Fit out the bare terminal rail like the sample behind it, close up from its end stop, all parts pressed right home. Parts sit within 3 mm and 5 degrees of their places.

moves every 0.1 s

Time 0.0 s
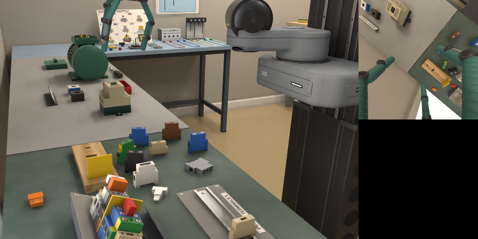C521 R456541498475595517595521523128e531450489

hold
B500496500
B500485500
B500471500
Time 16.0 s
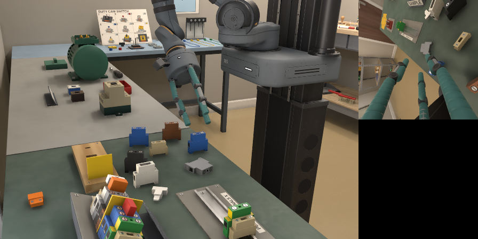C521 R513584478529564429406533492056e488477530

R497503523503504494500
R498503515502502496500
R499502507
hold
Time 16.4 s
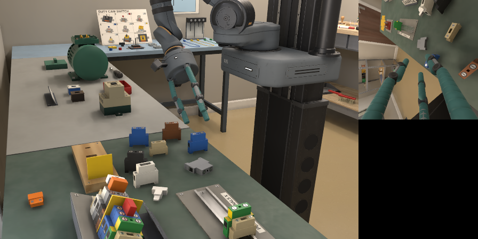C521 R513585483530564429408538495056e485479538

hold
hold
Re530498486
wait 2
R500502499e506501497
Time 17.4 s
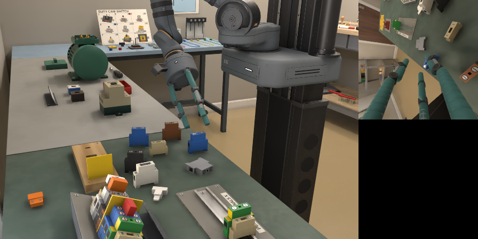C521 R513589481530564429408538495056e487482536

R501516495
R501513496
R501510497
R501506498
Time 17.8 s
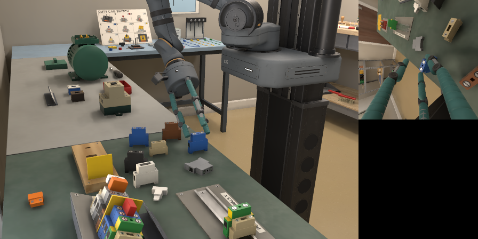C521 R514594480530564430408538496056e485488535

R500503499
hold
R500500500
R500500500500500500477
Re514498492
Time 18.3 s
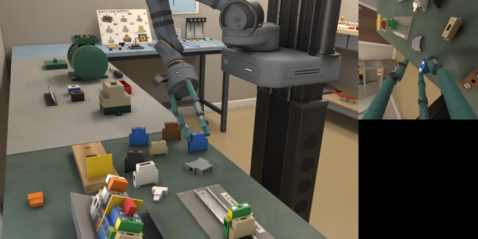C521 R514595479530564430408538496056e485489535

Re514498492
hold
hold
hold
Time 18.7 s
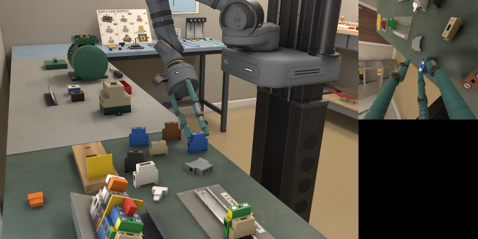C521 R514595479530564430408538496047e485489535

hold
hold
R500497500
R500493499
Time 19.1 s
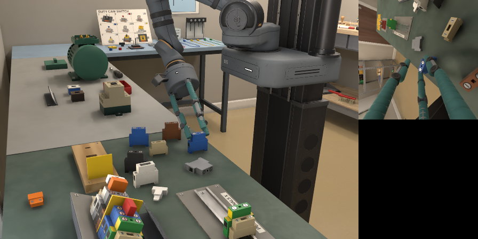C521 R514595479530564430408538496047e485488535

R501489496
R502487491
R503485482
R504485474
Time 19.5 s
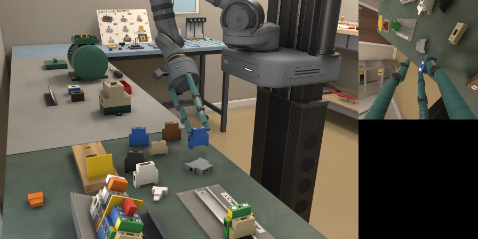C521 R514589475530565430408538496047e488482529

R505489465
R506492458
R506495455
R506497454
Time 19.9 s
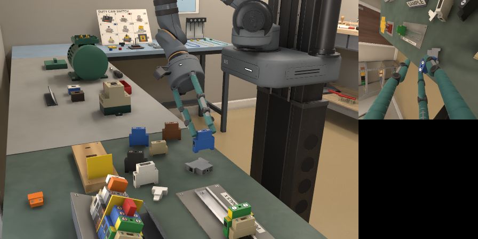C521 R516586461531565430408539496047e493478511

R506499454
R506500453
R506500453
R506500453e543506465
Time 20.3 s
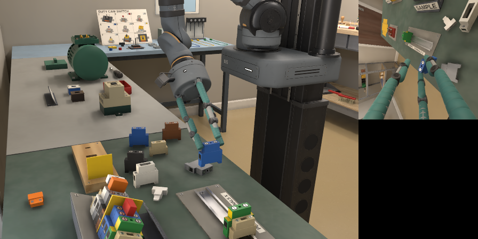C521 R519585439531565430408539496047e501478491

R506501453
R508501454
R505503454
R503504454
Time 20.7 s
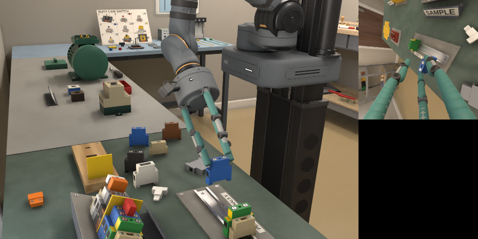C521 R522586421530565430408539496047e514481477

R506504454
R506504456499501501500
R504505462
R503505470
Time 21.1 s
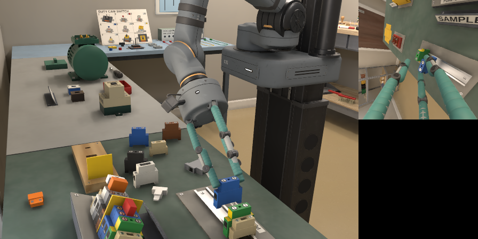C521 R525588400530565430408538495047e519485466

R501504480
R500502488
R499501495
hold
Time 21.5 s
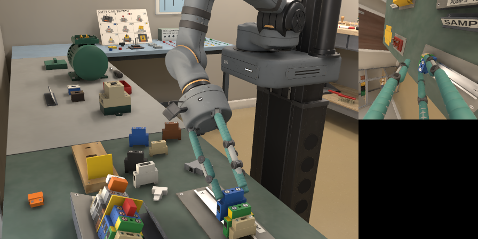C521 R525589394530565430408538496047e521487462

hold
R500500500
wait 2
R501502499
R502505498
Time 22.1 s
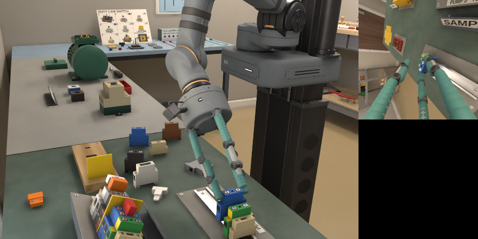C521 R525589394530565430408538496047e521487462

R503508497
R503510496501500500500
R502510497
R501510498501500500500
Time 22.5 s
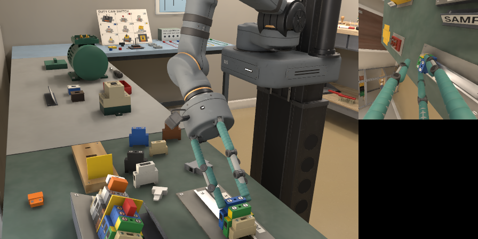C521 R527593392530565430408538496047e521490460

R501510499501500501500
R501512500502500501500
R501515499503500501500
R500515499
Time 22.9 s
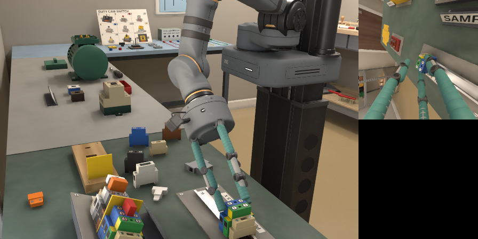C521 R527594392529565430408538496047e521492459

R500516499
hold
hold
R500514499
R500512500
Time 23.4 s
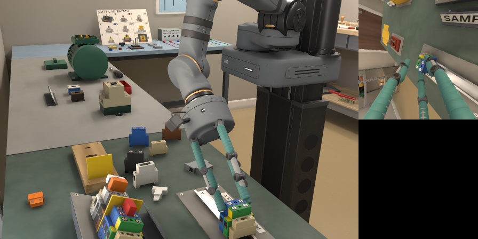C521 R527594392530565430408538496047e521492459

R500508500501500501500
R500504500501500500500
R500502500500500500500
R500500500500500500510
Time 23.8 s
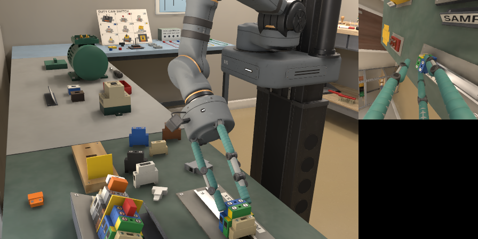C521 R527594392530565430408538496047e521491459

R500500500500499500509
hold
hold
hold
hold
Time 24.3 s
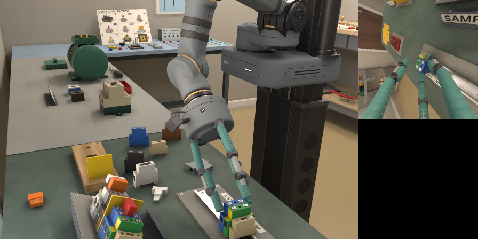C521 R527594392530565430408538495056e521491459

R499497501
R499494502
R498489505
R496485509500501500500
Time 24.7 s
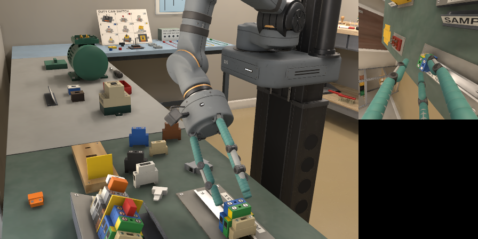C521 R526591394530565430408538496056e521489460

R492483515
R489484520500501500500
R485488527500502500500
R482493532500503499500
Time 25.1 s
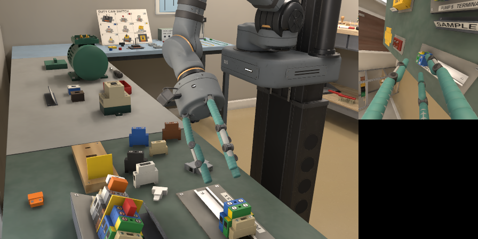C521 R522585402528565429407537498056e519482468

R479497537500504499500e484494526
R477500539501504500500e484496527
R478501541501503500500e481496528
R477501541500503500500e480497530
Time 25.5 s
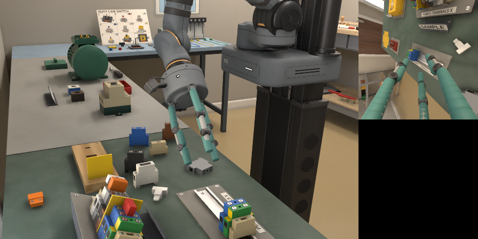C521 R511584421523565428407538504056e512480479

R476501540500504500500e482500531
R477502540501504500500e482499530
R477501540501504500500
R477500540500504500500
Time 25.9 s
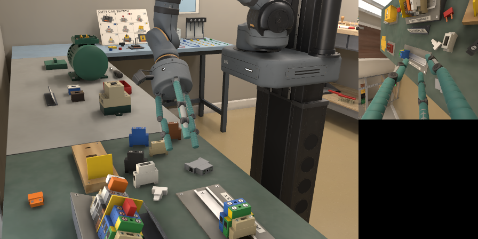C521 R501584438518565426408537510056e505479493

R477501541500504499500
R477501541500504499500
R477501540500504500500
R477501540501504500500
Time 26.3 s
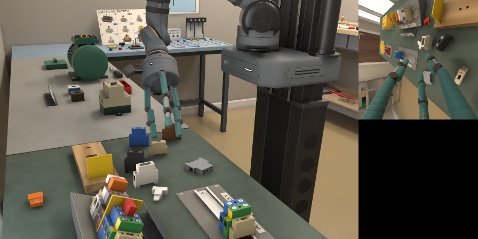C521 R491584455514565425409538516056e497479508

R477501540501504500500
R476501541500504500500
R477501541500504500500
R477501540500504500500e492505530
